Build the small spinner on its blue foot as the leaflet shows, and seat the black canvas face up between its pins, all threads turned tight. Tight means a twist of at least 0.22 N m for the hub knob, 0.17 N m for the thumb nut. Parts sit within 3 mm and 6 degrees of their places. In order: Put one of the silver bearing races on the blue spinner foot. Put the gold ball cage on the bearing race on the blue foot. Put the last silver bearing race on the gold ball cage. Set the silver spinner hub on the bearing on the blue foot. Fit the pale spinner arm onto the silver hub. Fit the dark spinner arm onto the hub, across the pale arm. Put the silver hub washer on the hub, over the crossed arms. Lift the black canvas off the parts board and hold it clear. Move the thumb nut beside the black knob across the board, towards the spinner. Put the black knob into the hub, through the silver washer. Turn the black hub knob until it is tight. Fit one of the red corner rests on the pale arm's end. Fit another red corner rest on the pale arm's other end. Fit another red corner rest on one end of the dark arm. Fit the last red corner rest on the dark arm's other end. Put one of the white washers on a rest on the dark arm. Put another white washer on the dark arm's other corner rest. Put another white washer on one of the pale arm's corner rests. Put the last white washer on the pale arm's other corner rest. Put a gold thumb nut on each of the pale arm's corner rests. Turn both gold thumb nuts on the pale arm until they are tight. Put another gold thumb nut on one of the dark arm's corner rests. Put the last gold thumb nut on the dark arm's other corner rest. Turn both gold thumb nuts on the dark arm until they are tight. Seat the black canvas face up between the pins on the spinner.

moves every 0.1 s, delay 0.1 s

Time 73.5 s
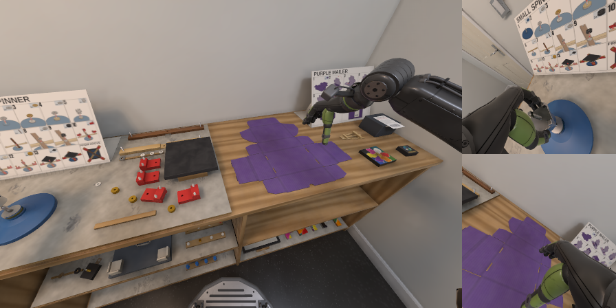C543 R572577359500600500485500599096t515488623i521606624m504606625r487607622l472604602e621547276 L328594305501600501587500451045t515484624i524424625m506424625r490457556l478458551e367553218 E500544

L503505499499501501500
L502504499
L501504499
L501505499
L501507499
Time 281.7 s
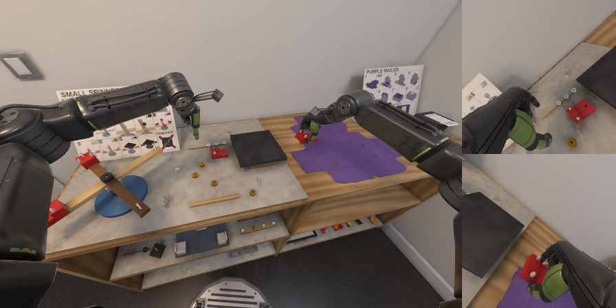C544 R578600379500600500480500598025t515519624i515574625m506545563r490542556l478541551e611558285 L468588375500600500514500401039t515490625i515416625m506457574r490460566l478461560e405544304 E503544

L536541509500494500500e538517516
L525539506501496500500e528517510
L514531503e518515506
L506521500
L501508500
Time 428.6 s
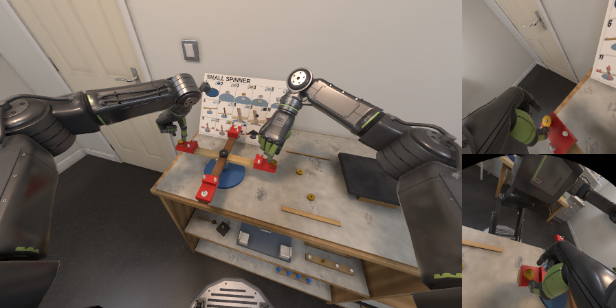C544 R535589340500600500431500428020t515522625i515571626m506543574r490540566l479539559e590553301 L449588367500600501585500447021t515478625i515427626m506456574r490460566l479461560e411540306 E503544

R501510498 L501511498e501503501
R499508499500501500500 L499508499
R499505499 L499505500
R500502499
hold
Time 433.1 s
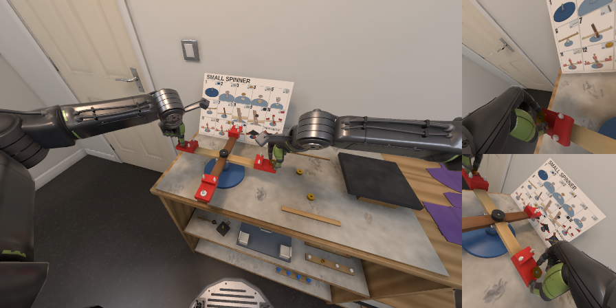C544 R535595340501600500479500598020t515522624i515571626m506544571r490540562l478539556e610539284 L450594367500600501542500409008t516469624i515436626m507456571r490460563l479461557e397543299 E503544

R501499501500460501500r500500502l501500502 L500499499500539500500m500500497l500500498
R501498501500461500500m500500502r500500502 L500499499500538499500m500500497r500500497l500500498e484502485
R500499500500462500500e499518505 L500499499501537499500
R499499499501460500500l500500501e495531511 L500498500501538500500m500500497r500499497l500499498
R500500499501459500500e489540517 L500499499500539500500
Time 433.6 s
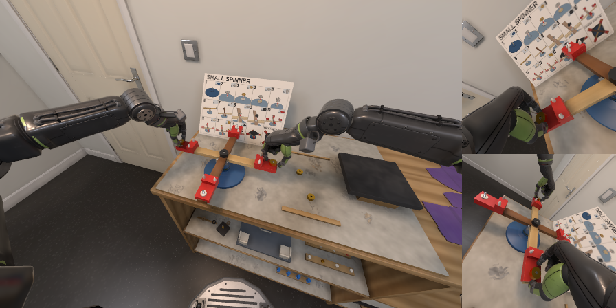C543 R535595340500600500417500556020t515522624i515571626m506543574r490540566l479539559e615544281 L450594367501600500469501405008t515469624i515437626m507456567r490460559l479460554e387545290 E503544

R501500499500459500500 L500498499500540500500m500500497l500499498
R501500499500458500500 L500499499501541500500r499499499e509520512
R500498499500457500500 L500498499501542500500e516526518
R499499498500456500500 L500500499500547500500m500499499r499499499l500499499
R499499498501458499500 L500500499500552500500
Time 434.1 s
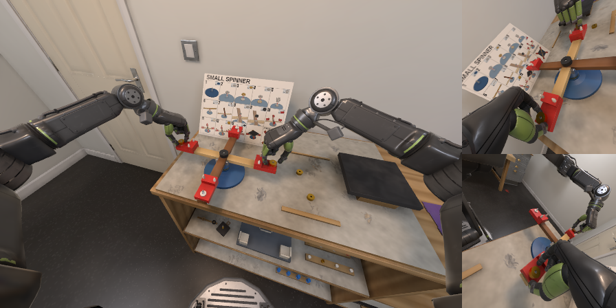C544 R535595340500600500402500481020t515522624i515571626m506544574r490540566l479539559e605556291 L450594367500600500412501452008t515469624i515437626m507456564r490458557l478459551e390553294 E503544

R500498499501472500500e477495516 L501498499501552500500
R501499499500489500500 L501499498501546500500
L501497497501529501500
L501498497500510501500
hold
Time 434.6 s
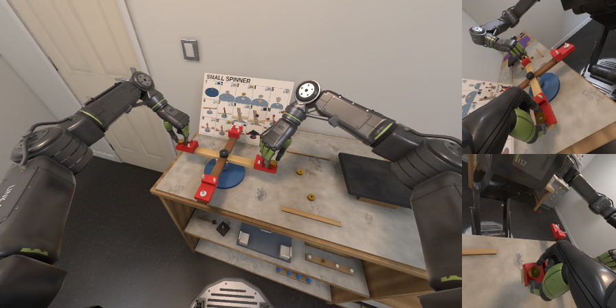C544 R535595340500600500418500443020t515522624i515571626m506544574r490540566l479539559e596556297 L450594367501600500405501531009t515470624i515437625m507455563r490458556l478458551e409555306 E503544

hold
hold
hold
R501500500
L500499500
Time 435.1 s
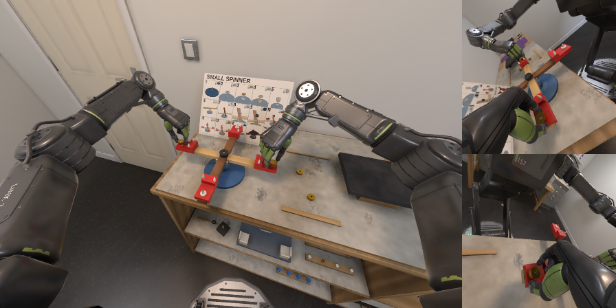C544 R535595340500600500418500443020t515522624i515571626m506544574r490540566l479539559e596556297 L450594367501600500405501532009t515470624i515437625m507455563r490458556l478458551e410555307 E503544

hold
hold
hold
R501499498500501500500t500505500i500493499 Lt500491498i501509498
R502500498500503500500 L500499498500498500500t500499500i500501500
Ri500494500 L500498499500491500500t500502500i500498500
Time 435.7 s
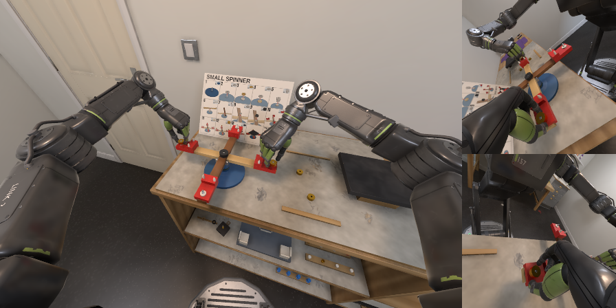C544 R535595340500600500417500444018t515523624i515570626m506544574r490540566l479539559e596556297 L450594367501600500405501532009t515470624i515437626m507455563r490458556l478458551e411555307 E503544

R501499499500503500500t500504500i500501500 L500498499500483500500t500504500i500497500
R500499499500508500500t500504500i500501500 L499499499500470500500t500507500i500493500m500500502r500501502l500501501e470502483
R500499499500515500500t500504500 L500499499500460500500i500493499m500502504r500500504l500502504
R501499498500525500500t500504500 L500498499501455500500t500503500i500496499m500500506r500501503l500501503
R501499498501534500500t500502499i500497499 L500498499501452500500i500499500m500500506r500501506l501501505e470495476
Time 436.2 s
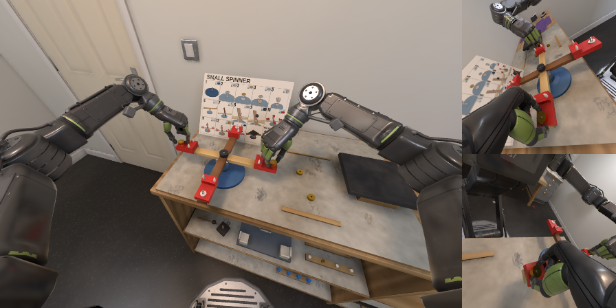C544 R536596340500600500410500456011t515530624i515567625m506544574r490540566l479539559e600556295 L450594368500600500401500490019t515477624i515430626m507456565r490459558l478459552e398556300 E503544

R501499499501538500500t501507498i501491498m500500498r500501498l500500499e525496479 L501498498500454500500m499500506
R501499499500539500500t501512496i502485496m500500497r500500497l501500497 L502498498500457499500i500501500m499501505r500501505l500500503
R501498499500540501500t502513496i502485496m500500497e520489480 L501498499500459499500m500500502r500500502l500500502
R501499499500541501500t502513496m500500497r500500497 L501499499500459499500m500500502r500500502
R501498499500541500500t503514496m500500497r500500497l500500498e513485485 L501499499500458500500l501500501
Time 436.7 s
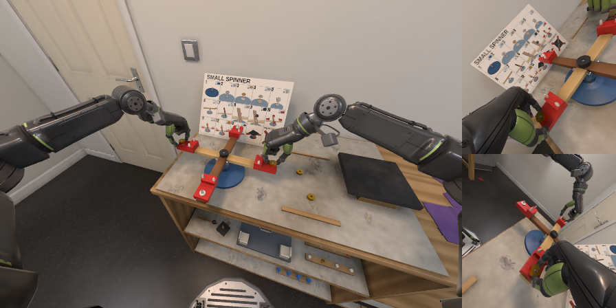C544 R536596340501600500403501524007t514532624i515564625m506544571r491540563l479539557e612554285 L450594368500600500441500419020t515477624i515429625m506457573r490460565l478460558e387551290 E503544

R501499499500540500500m500500497l500500498 L500499499500459500500l501500501
R500499499500540501500m500500497r500500497l500500498e502485496 L500498500500459500500
R499499499500541501500m500500497l500501498 L500499500500458500500
R499499499500542500500m500500497r499501497l500501498e491487509 L500499500500458500500
R499499500500546500500 L500499500500459500500
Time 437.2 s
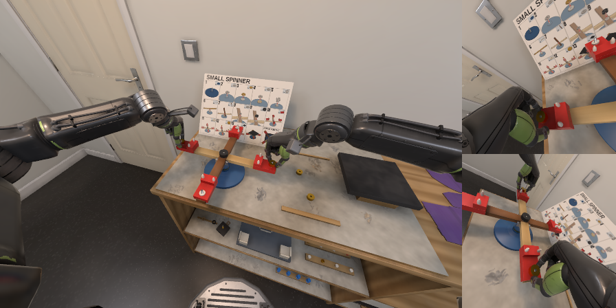C543 R536596340500600500446500584007t515532624i515563625m507544567r491540559l479540554e615546281 L449594368501600500514500401020t515477624i515429625m506457574r490460566l479460559e392548295 E503544

R499499500500549500500m500500497l500501498 L500499499500462500500
R499499500500553500500e464490531 L500499499500475500500
R498499499500555499500m500501498r500501499
R498498499500553499500
R498499498499547499500e458488524
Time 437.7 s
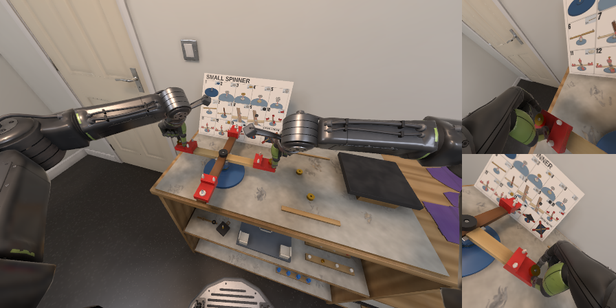C544 R536595340499600500535500594007t514532624i515563625m507544563r490541557l478541552e601541293 L450594368501600501562500422020t515477624i515429625m506457574r490460566l479460559e402547303 E503544

R499499498499529499500r500502499
R499498499500511499500e487492505
hold
hold
hold
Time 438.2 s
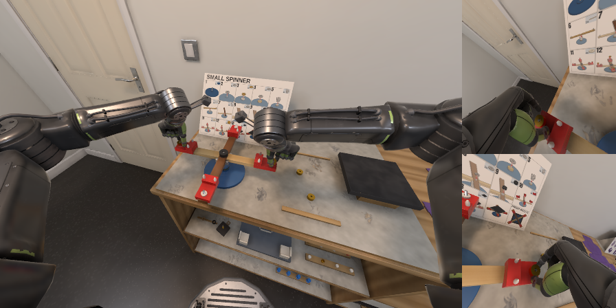C544 R536595340500600501572499569007t514532624i515564625m507545562r490543556l478541551e590537299 L450594368501600501562500422020t515477624i515429625m506457574r490460566l479460559e402547303 E503544

hold
hold
Rt502508498i501493498 L498500497t501495500i500504500
Rt500501500i500499500e499494499 L497500495
R500499499500499500500t500498500i500502500e498490498 L498500495t500495500i500504500
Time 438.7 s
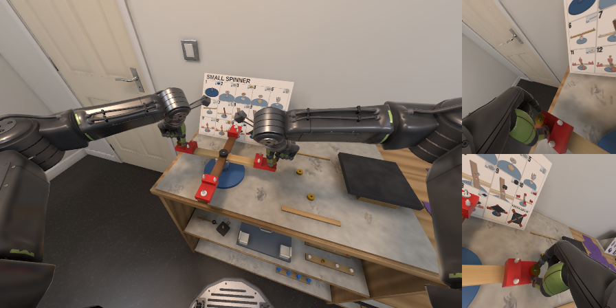C544 R536595340500600501572500569007t514532624i515564625m507545562r490543556l478541551e589537299 L449594367501600501562500422016t515475624i515431625m506457574r490460566l479460559e402547302 E503544

R500499499500498500500t500496500i500503500e499491498 L499499497500501500500t500496500i500504500
R499499500500492500500t500492500i500505500m500500502r500499502l500499502 L500499499500506500500t500496500i500504500
R499498502500484500500t501493500i500506500m500499506r500498504 L501499500500513500500t500501500i500504500
R500498502500472500500i500503500r500497505l500498505 L500499499500523500500i500505500
R500498501500461500500m500500506r500499506 L500499499500532500500t500496499i500503499
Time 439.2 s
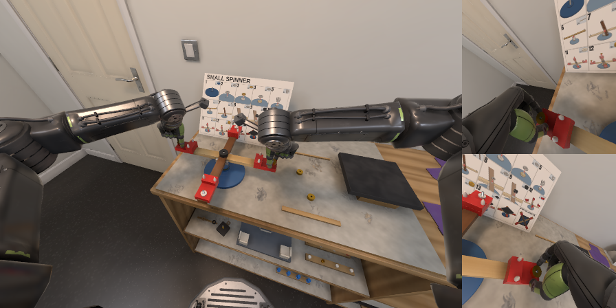C544 R535595341500600500558500581018t515524624i515571625m507544566r490541559l478540553e591533297 L449594367501600501550500414011t515472625i515436626m506457574r490460566l479460559e399547301 E503544

R500498500500454500500i500499500m500500506 L501499498500538500500t501488497i501507497m500500498r500500498l500500499e477502481
R501499499500449500500r500500504l501500502 L501499498500541500500t501482495i502512496m500500497r500500497l500500497
R501499499500450500500 L501498499501540500500i502514495
R501499500500453501500m500500502l501500502 L500499500501538500500i502515496m500500497r500500497l501499498
R501499500500463501500r500500501l500500502 L500499499500530500500t500486496m500500497r500500497l501499498
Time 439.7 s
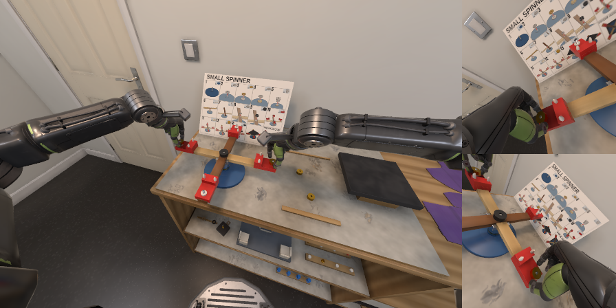C543 R535595341501600500474501597019t515523624i515571625m507544573r490540565l479539558e609538285 L449594367500600501481501402008t516469624i515436625m506456571r490460563l478460556e388549292 E503544

R501499500501477501500e508503492 L500498499500518500500m500500497l501499498
R500499499501485501500 L500499499501511500500m500500497r500500497l500500498
R500499499500487500500 L500499499501509500500
R501499499500487500500 L500499499500508500500m500500497r500499497l500500498
R501499499500487500500 L500499499500508500500
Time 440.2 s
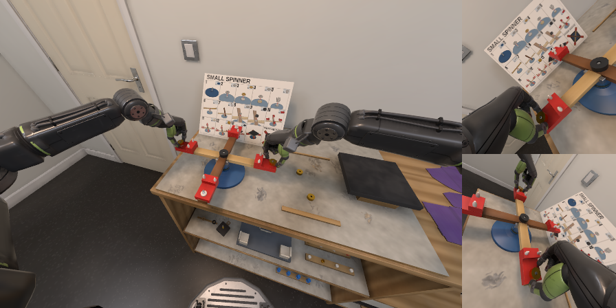C544 R535595341500600501439500579019t515523624i515571625m507544574r490540566l478539559e614541281 L449594367500600501453501412008t516470624i515436625m506456567r490460559l478460554e386551289 E503544

R500499499500487500500 L501499499500508500500i503515495m500500497r500499498l500499498
R500499499500487500500 L500499499500508500500
R500499499500483500500 L500499499500507500500
R500500499499473500500 L500499498500504500500m500499498r500499499
R500499499500468500500
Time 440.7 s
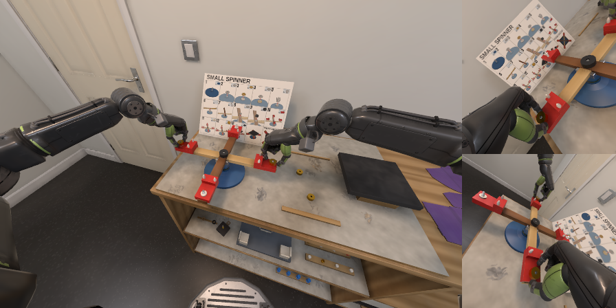C544 R535595341500600500418500557019t515523624i515571625m507544574r490540566l478539559e615544281 L449594367500600501441501419008t516470624i516437625m506456564r490459557l478458551e386552289 E503544

R500499499501479500500
Lr500499499
R500499498500499500500
hold
hold
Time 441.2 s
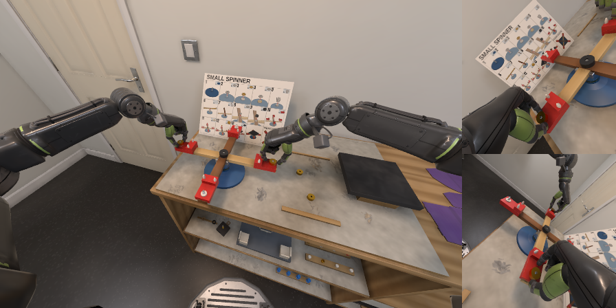C544 R535595341500600500406500535019t515523624i515571625m507544574r490540566l478539559e613547283 L449594367500600501441501419009t516470624i516437625m506455562r490457556l478458551e386553289 E503544

R502500498t500504500i500496500 Lt500490497i501510497
R502500497 L501499499500498500500t500497499i500503499
R501500497500501500500i500495500 L501498499500492500500t500501500i500499500e502495502
R501499498500502500500t500503500i500495500e500495499 L501497498500484500500t500503500i500497500
R501499499500506500500t500503500e501494498 L501498498500473500500t500505500i500495500m500500501r500500501
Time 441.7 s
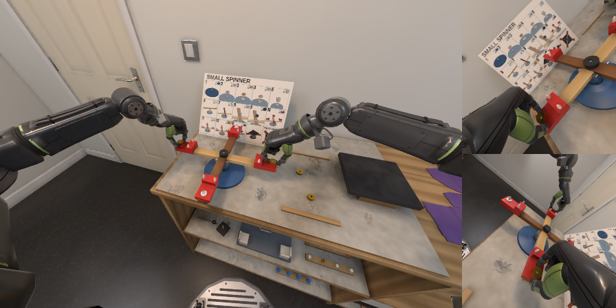C544 R536595340500600500407500536013t515527624i515566625m507544574r490540566l478539559e613547283 L449594367500600501448501415011t515471624i516435625m506455562r490457556l478458551e386551289 E503544

R500499499500512500500 L500498498500463500500t500506500i500494500m500501505r500503503l500501504
R501499499500521500500t500503501i500501500 L501498499500458500500t500504500i500496500m500502507r500502506l500501503
R501499499500528500500t501504499i501494498m500500499 L501499500500460500500m500502508r500501504l501502506
R501499499500533500500t502509497i502488496m500500497r500500497l501500498 L501499499500475500500m500500506r500500503
R500499499500537500500t501512496i502483495 Lm500499505r500500502l500500503
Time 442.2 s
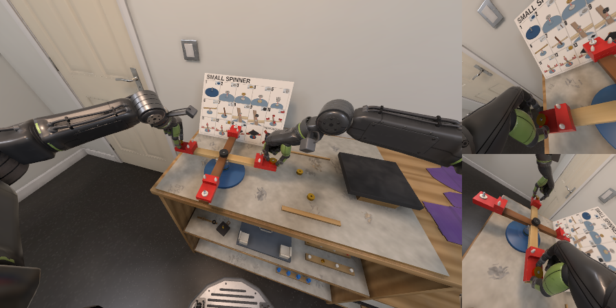C544 R536595341500600500425500566008t515531624i515565625m507544574r490540566l478539559e615543280 L449594367501600501512501401019t515477624i516429625m506457570r490459561l479460556e390549293 E503544

R500499499500540500500t501509497i502486496m500500497r500500497l501500497 Lr500500502l500500502
R501499498500540500500t501510497i502485496m500500497r500500497 Lr500500502
R502499499501537500500t501511497m500500497r500500497l501500498e485490514 Li499500500r500500502
R503499499500533500500m500500497r500500497l500500498 Lr500500502
R503499499500522500500m500500497r500500497l500500498 Lr500500502
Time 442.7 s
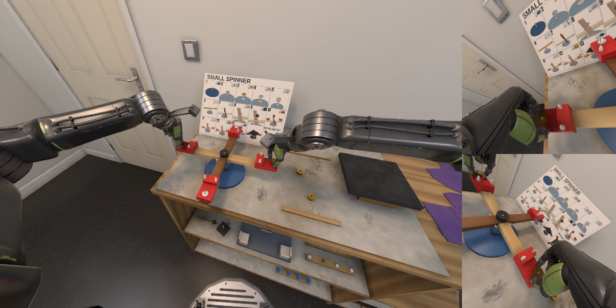C544 R535595341499600501486499599007t516532623i516563625m507544569r490540561l479539555e611538284 L449594366501600501515501401020t515477624i515429625m506456574r490460564l478461559e391549294 E503544

Rm500500497l500500498 L501499499
R503499498t499511496m500500497r500501497l500501498
hold
Rm500500497l500501499
hold
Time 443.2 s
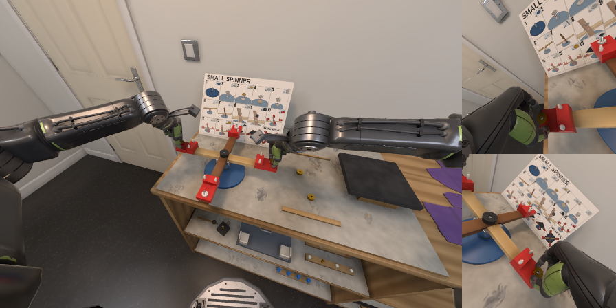C544 R535595341499600501498499600007t516532623i516563625m507544565r491541557l479540552e608537287 L449594366501600501515501401020t515477624i515429625m506456574r490460566l479461559e392548294 E503544

Rm500501498r499501499l500501499
L502498498
hold
Rr500502499l500501499
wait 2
R501499499500500500500
hold
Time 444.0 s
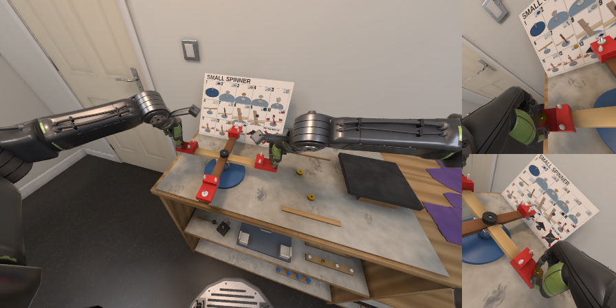C544 R535595341499600501498499600007t516532623i516563625m507545562r490543556l478542551e608537287 L449594366501600501515501401020t515477624i515429625m506456574r490460566l479461559e392548294 E503544

hold
hold
R501499499500500500500
hold
hold
hold
R501499499500500500500
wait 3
R502499498499500500500t500510497i502488496
R504499498499497499500t500504499i501495499
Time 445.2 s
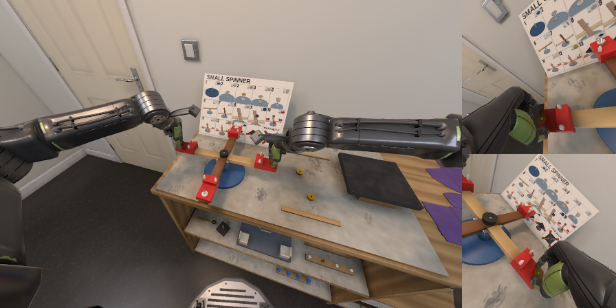C544 R535595341499600501498499600007t516531623i516562625m507545562r490543556l478542551e607537287 L449594366501600501515501401020t515477624i515429625m506456574r490460566l479461559e391548294 E503544

R504499499499484499500t500499500i500501500
R504499499499472500500t499497500i499503500
R503498499500478500500t498495500i499504500
R502499499t498493500i500506499m500499504r500498504l500498503
Rt499495501i500505500m500498507
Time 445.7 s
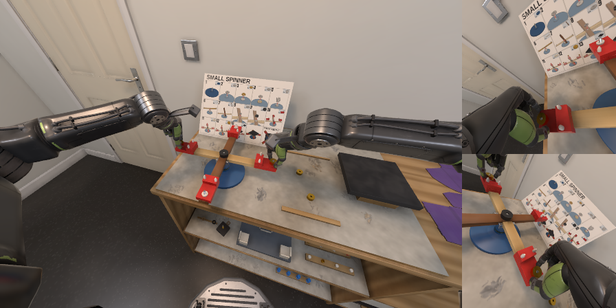C543 R536595341500600500470500595014t516527623i515567626m507545562r490543556l478542551e612539283 L449594366500600501515501401020t515477624i515429625m506456574r490460566l479461559e391548294 E503544

Ri500503500m499499508r500498507l501498506
Rm499500506r500500504l501500504
Rm500500505r500500504l501500502
Rm500500502l500500502
R500499498m500500502r500500502
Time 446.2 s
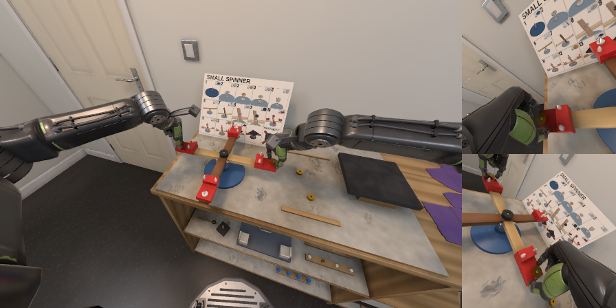C544 R536595341500600500469500595019t515523624i515571625m506543573r490541563l479540557e612539283 L449594366501600501515501401020t515477624i515429625m506456574r490460566l479461559e391548294 E503544

Rr500500502l500500502
hold
Rr500499501
Rl501499501
Rt500499500i500501500m500500501
Rt500492501i501510502m499501510
Rt500479501i501522501m498515535
Rt500471500i504525500m498537547
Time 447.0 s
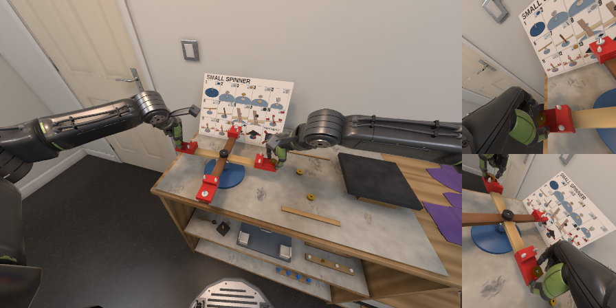C544 R536595341500600500470500595022t515521625i516574626m506543576r490540566l479539560e612539283 L449594366501600501515501401020t515477624i515429625m506456574r490460566l479461559e391548294 E503544

Rt500473498i506520498m499557538
Ri507514497m502544516
R500499499m502528502
Ri502504499m502512499
hold
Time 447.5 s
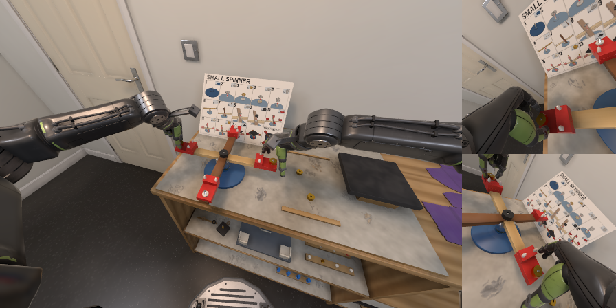C544 R536595341500600500469500595096t515489623i523605624m506600626r490540566l479539560e612539283 L449594366501600501515501401020t515477624i515429625m506456574r490460566l479461559e391548294 E503544

hold
Lt500501500i500499500
Lt499506501i501492501m499500508
Lt499518502i503481502m498495527
Lt500528500i506473500m498469545
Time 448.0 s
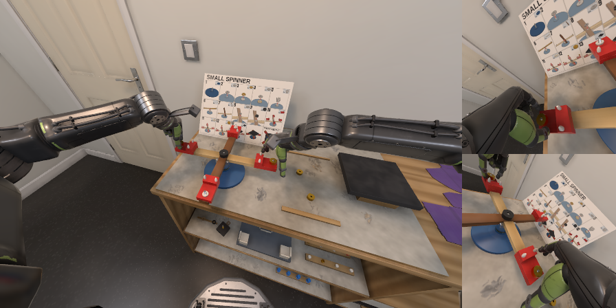C544 R536595341500600500469500595096t515488623i524606624m507606625r490540566l479539560e612539283 L449594366501600501515501401025t515481625i515424626m506457579r490460566l479461559e391548294 E503544

Lt501528498i506476498m496447540
Li506484497m500452523
Lm503466505
Lm504484500
hold
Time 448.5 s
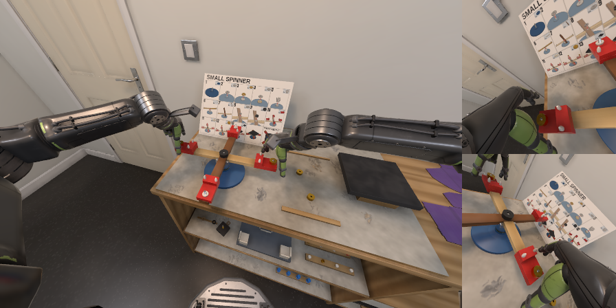C544 R536595341500600500469500595096t515488623i524606624m507606625r490540566l479539560e612539283 L449594366501600501515501401096t515511623i524394624m504399626r490460566l479461559e391548294 E503544

hold
Rt500514501i500491501m500490500 Lt499487501i500509501m500510500
Rt500516501i500488501m500488500 Lt499484501i500512501m500511500
Rt500514500i500487500m500488500 Lt500486501i500513501m500511500
Rt500512500i500489500m500488500 Lt500489500i500511500m500512500
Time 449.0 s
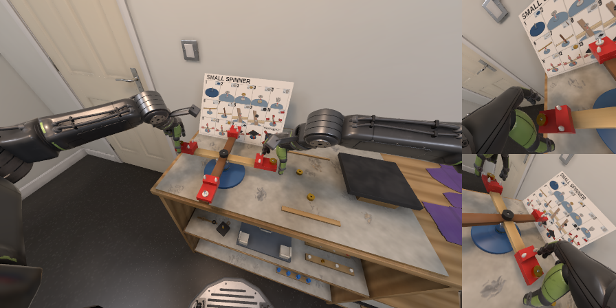C544 R536595341500600500469500595079t515502624i524595625m507596625r490540566l479539560e612539283 L449594366501600501515501401079t515499624i524405625m506404626r490460566l479461559e391548294 E503544

Rt500514500i500488500m500488500 Lt500487500i500512500m500512500
Rt500514500i500487500m500488500 Lt500487500i500510500m500512500
Rt500512500i500488500m500488500 Lt500489500i500511500m500512500
Rt500508500i500488500m500488500 Lt500491500i500512500m500512500
Rt500501500i500495500m500495500 Lt500501500i500501500m500501500
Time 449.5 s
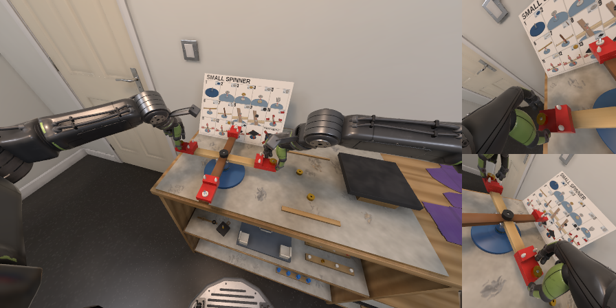C544 R536595341500600500470500595042t515520624i524577625m506578625r490540566l479539560e612539283 L449594366501600501515501401044t515481625i524422626m506422626r490460566l479461559e391548294 E503544

Rt500502500i500496500m500495500 Lt501494499i500503499m500503499r500500499l500500499
Rt500501500m500499500 Lt500501500i500502500r499500500l500500501
Rt500501500i500498500m500498500 Lt500494499i500506499m500506499r500500499l501500500
Rt500503500i500498500m500498500 Lt500490498i499508499m500507499r500500497l501500498
Rt500501500i500499500 Lt500499500i500501500m500499500r500500501l501500500
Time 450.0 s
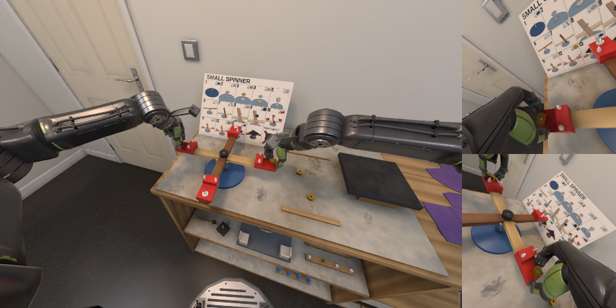C544 R536595341500600500469500595034t515522624i524571625m506572625r490540566l479539560e612539283 L449594366501600501515501401033t515477624i524429625m506429625r490460565l479461559e391548294 E503544

Lt500496499i500502500m500501500r499500500l500500499
Lt500504501i501498501m500499501r500500502l500500502
Lt500503501
hold
L500499498
R500499500 L501499497
R500498501 L501499496
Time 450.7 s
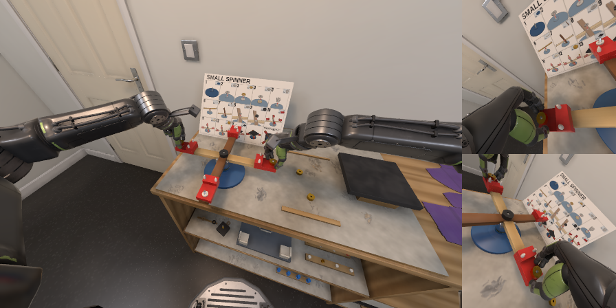C544 R536595341500600500469500595032t515523624i524570625m506570625r490540566l479539560e612539283 L449594366501600501515501401032t515476625i524430626m506430625r490460566l479461560e391548294 E503544

hold
hold
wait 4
R500500497
R500500496
hold
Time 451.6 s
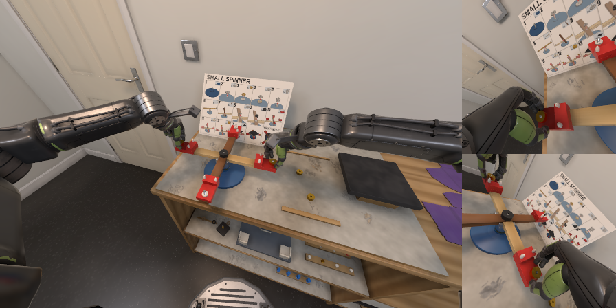C544 R536595341500600500469500595032t515523624i524570625m506570625r490540566l479539560e612539283 L449594366501600501515501401032t515477625i524430626m506430625r490460566l479461560e391548294 E503544

hold
hold
R500499499500499501500t500505500i500495500m500495500
hold
R500498498500499500500i500495500m500495500
R500498498500500500500t500504500i500495500m500495500
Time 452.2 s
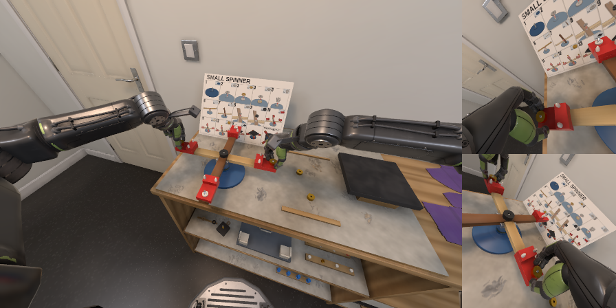C544 R536595340499600500469500595025t515527624i524566625m506567625r490540566l479539560e612540282 L449594366501600501515501401032t515477625i524430626m506430625r490460566l479461560e391548294 E503544

R500499499500504500500t500504500i500495500m500495500
R501499499500508500500t500504500i500499500m500495500
R500499499500514500500t500505499i499497499m500498499e492494507
R500499499500520500500t502514496i499493498m499494497r500500498l500500498
R500499499500524500500t503521492i498489496m499491495r500500497
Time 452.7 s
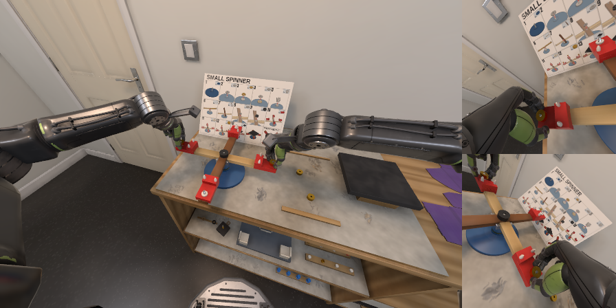C544 R536595340499600500480500598019t514529625i524563626m507563626r490540566l479539560e611538284 L449594366501600501515501401032t515477625i524430626m506430625r490460566l479461560e391548294 E503544

R500499499500527500500t503516494i499492497m500493496r500500497l501500497
R500499500500528499500t503517495i498490497m500491497r500500497e478492517
R500499500500528499500t503518495i498489497r500500497l501501497
R499499499500528500500t504520494i498488497m499490497r500500497
R499499499500528500500t503517495i499491497m499492497r500500497l500500498
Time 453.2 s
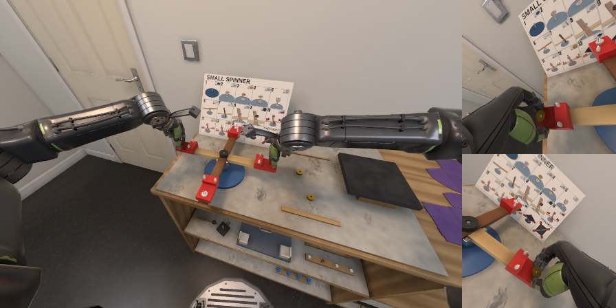C544 R536595340500600500529500596016t514530624i524562625m506562625r490540562l480539556e601535292 L449594366501600501515501401032t515477625i524430626m506430625r490460566l479461560e391549294 E503544

R500499499500528500500t504519494i499490497r500500497l500500498e476496514
R500500499500528500500t505521493i498489496m500491496l500500498
R500500499500528500500t506524492i498488496m500489495r500501498l500501498e475493511
R500499499500527500500t505518494i498491497m500492496e473483507
R500499500500526500500t506520494i498490497m500491496l500501499e474481505
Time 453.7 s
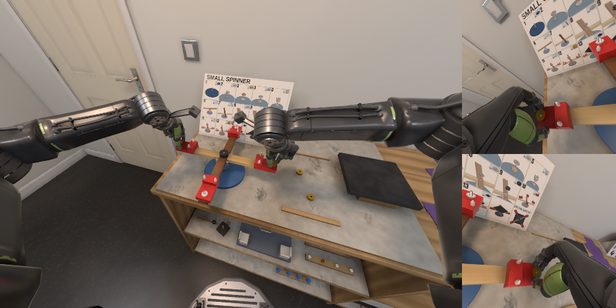C544 R536596340500600500574500568016t513531624i524561625m506561625r491540558l479540552e588533299 L449594366501600501515501401032t515477625i524430626m506430625r490460566l479461560e391548294 E503544

R500499500500522500500t506522492i497489496m500490495r499501499l500501499e478486504
R500499499500513500500t507525491i497488496m499488495
Rr499501499l500501499
Rt509524491r500502499
hold
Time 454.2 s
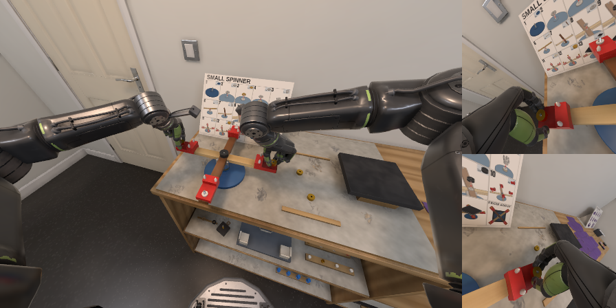C544 R535595340500600500591500542016t512531624i523561625m506562625r490541556l478541551e580527300 L449594366501600501515501401032t515477625i524430626m506430625r490460566l479461560e391548294 E503544

R501499499
hold
R502499500500501501500
Li499500500
hold
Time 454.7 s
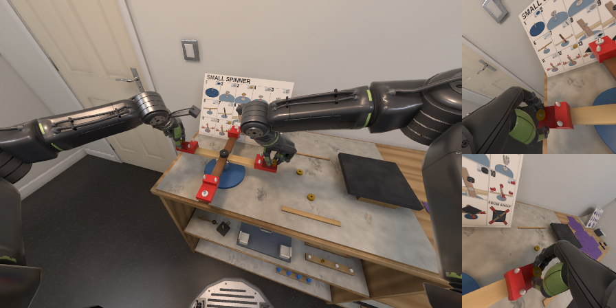C544 R536595341499600500591500542016t513531624i523561626m506562625r490543556l478542550e580527300 L449594365501600501515501401032t515477625i524429626m506430625r490460566l479461560e391548294 E503544

hold
R501499499500500500500t505513497i499493498m500494498
Rt499500500i500499500m500499500
R501499499500499500500t500498500i500502500m500502500
R501499499500498500500t500496500i500504500m500504500
R501499499500493500500t502493500i500509500m500508500r500499502l500499501
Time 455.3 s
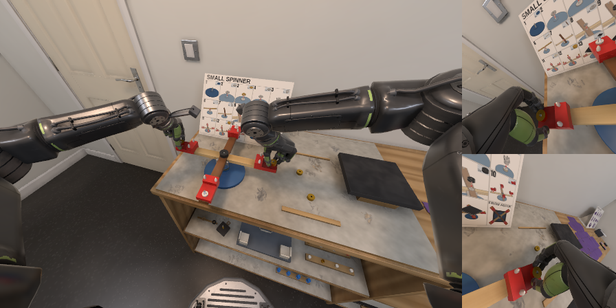C544 R536595341499600500590500543020t512528624i524563626m506564626r490543556l478542550e580527300 L449594365501600501515501401032t515477625i523429626m506430625r490460566l479461560e391548294 E503544

R500499499500486500500t503494500m500507500r500497503l501498505
R500499499500476500500t502497500m500504500r500499505l500499504e515496492
R501499499500467500500t501500500i500501500r500499504l501498504
R501499498500460501500l500499504
R501499498500455501500m501500500r500500502l501499504e538502479
